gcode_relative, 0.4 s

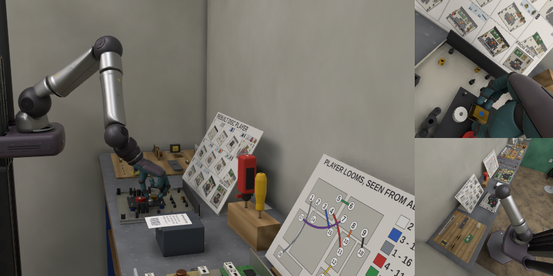R 443 -347 862, 1 0 -100, 100 -6 1, 27, tips 15 26 124, 24 68 125, 6 69 125, -10 40 62, -21 39 57. Base. Camera 225 -1802 1368, 26 94 -21, 96 -26 1

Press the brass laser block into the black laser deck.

G91 G1 X-9.1 Y0.2 Z14.9 A0.0 B3.2 C-0.1 S29.0
M100 (ring) 0.0 0.2 3.0
M100 (little) 0.2 -0.6 1.6
